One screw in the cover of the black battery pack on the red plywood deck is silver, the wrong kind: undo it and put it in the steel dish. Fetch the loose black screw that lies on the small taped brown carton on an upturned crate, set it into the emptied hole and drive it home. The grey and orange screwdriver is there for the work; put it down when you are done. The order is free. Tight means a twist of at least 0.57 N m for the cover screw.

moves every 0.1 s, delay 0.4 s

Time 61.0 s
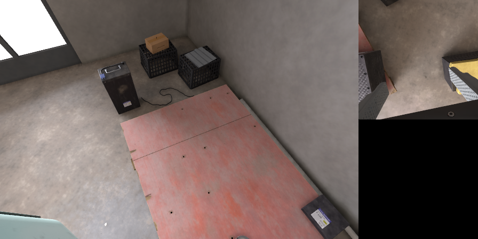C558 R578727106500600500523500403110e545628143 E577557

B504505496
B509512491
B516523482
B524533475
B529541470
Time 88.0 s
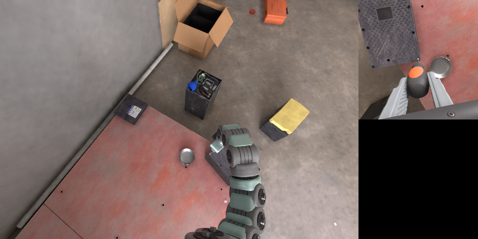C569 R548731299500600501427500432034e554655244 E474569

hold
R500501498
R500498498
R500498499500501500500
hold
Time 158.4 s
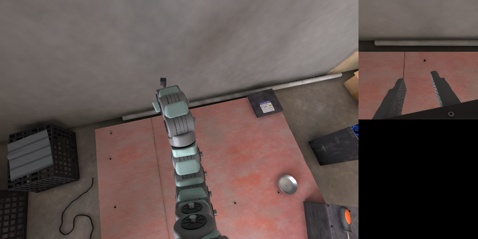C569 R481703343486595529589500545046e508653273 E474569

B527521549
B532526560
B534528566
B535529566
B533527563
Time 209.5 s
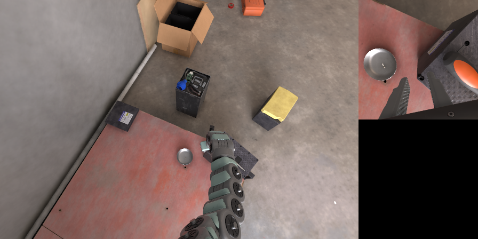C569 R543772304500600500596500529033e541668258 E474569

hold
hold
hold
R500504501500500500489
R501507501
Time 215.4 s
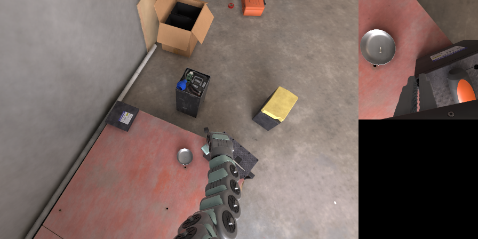C569 R544776304500600500580500561006e540669259 E474569

R498500501
hold
hold
R500500501
hold
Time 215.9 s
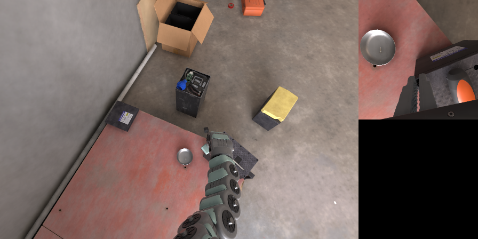C569 R544776304500600500580500561006e540669259 E474569

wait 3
R500500499
R500501499
hold
R499501500
R500501500
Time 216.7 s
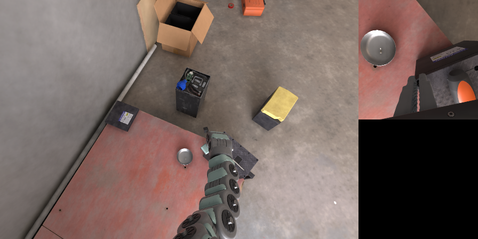C569 R544776304500600500580500561006e539669260 E474569

R500502500
R500502500
hold
R500501500
hold
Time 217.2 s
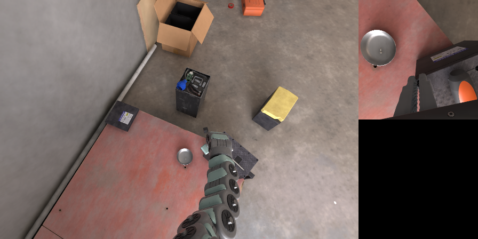C569 R544776304500600500580500561006e539669260 E474569

hold
hold
hold
R500501500
hold
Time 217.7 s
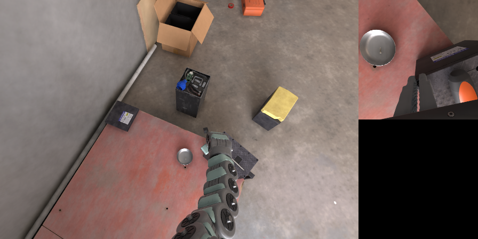C569 R544777304500600500580500560006e538669260 E474569

R500502500
R500502500
R500501501
R500501500
R500501500
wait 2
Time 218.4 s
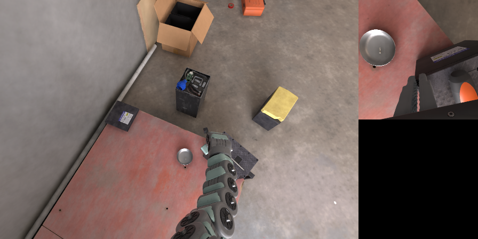C569 R544778304500600500580500561007e538669261 E474569

R500501500500500500526
hold
hold
hold
hold
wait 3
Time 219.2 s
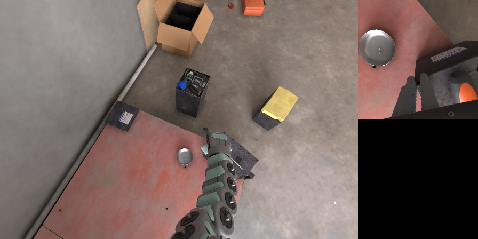C569 R544778304500600500580500561014e538669261 E474569

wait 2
R501492501500500500523
R501482501500503500500
R501473500500517501500
R502469501500532501500
R505477501500541501500
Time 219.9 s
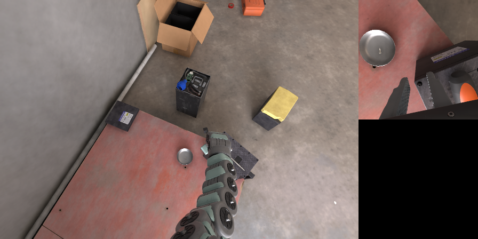C569 R544778304500600500580500561032e538670261 E474569

R507488503500545501500
R508494505500546501500
R509496505499546501500e503496506
R510498503499545501500e503496506
R510499503500545500500
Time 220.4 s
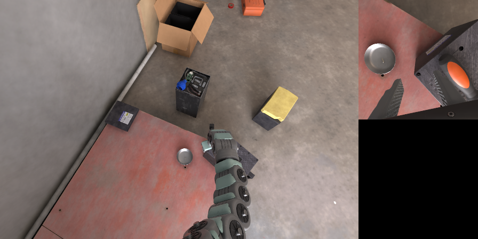C569 R545765304500600501597499525055e545665255 E474569

R510499503500545500500
R509499503500545500500
R510499504500545500500
R510500504500545500500
R509499504499545500500
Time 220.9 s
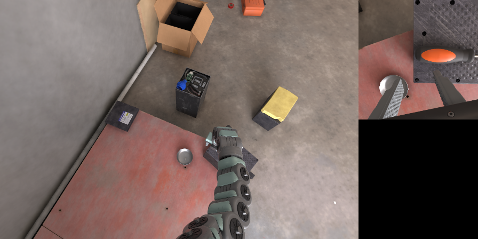C569 R549764307499600500583501444055e547664257 E474569

R509499504499545500500
R509499504500545500500
R509499504500545500500
R510499504500545500500
R509499505500542499500
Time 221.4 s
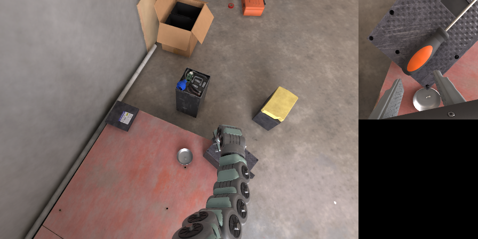C569 R555763308499600500513500401055e547663260 E474569

R506500502500526499500
hold
R500500499500501500500
hold
R500502500
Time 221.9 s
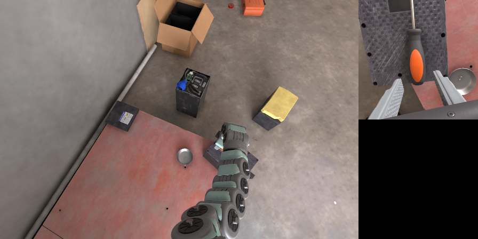C569 R560763311499600500435500424055e548662264 E474569

R500513500
R500524500e484504516
R499527501501500499500e481503523
R500525501e482501526
R500521499500500499500e488499526
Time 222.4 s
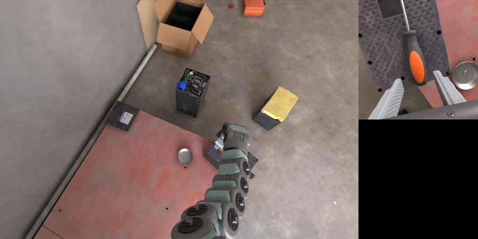C569 R560763311499600500429500429055e547662264 E474569

R500515501
hold
hold
hold
R499502499500500500497
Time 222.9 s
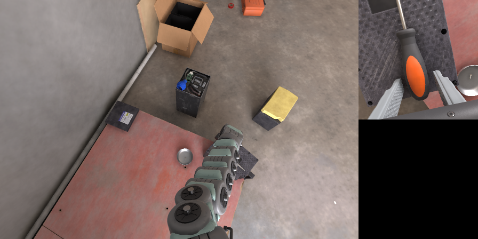C569 R560776310499600500429500429055e540663276 E474569

hold
hold
hold
R498501498499499501497
hold
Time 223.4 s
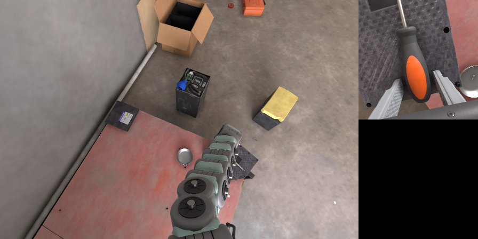C569 R560778311500600501429501429055e539663279 E474569

R498502498499500500497
hold
R497502497499500501497
hold
R497502496500500501497
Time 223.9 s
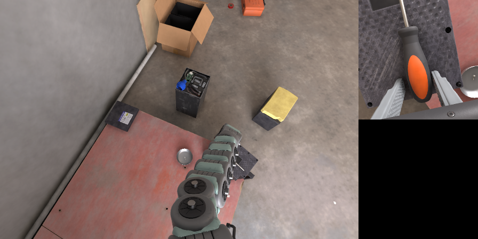C569 R560778311500600501430501429049e539663279 E474569

hold
R497502496499500500497
hold
R497502497499500501497
hold
